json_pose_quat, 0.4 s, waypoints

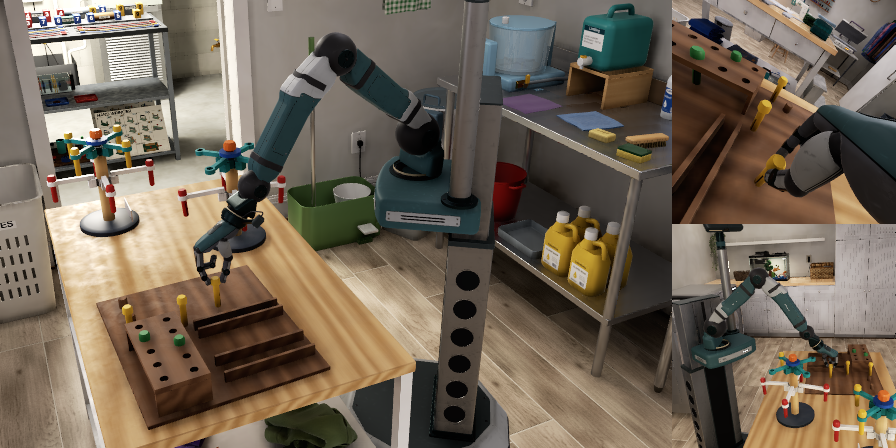R 492 406 87, -9 19 -98, 91 42 0, 9, tips 16 29 124, 15 62 126, 6 44 70. Base. Camera -40 1785 978, 15 -88 -46, -98 -17 0
{"arm": {"position": [0.492, 0.406, 0.087], "rotation": [0.090, -0.534, -0.839, -0.056], "gripper": 0.009, "thumb": [0.016, 0.029, 0.124], "index": [0.015, 0.062, 0.126], "middle": [0.006, 0.044, 0.070]}, "base": [0.000, 0.000, 0.000]}

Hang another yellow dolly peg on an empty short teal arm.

{"arm": {"position": [0.492, 0.407, 0.114], "rotation": [0.091, -0.534, -0.839, -0.057], "gripper": 0.000, "thumb": [0.016, 0.038, 0.122], "index": [0.016, 0.055, 0.123], "middle": [0.006, 0.044, 0.066]}}
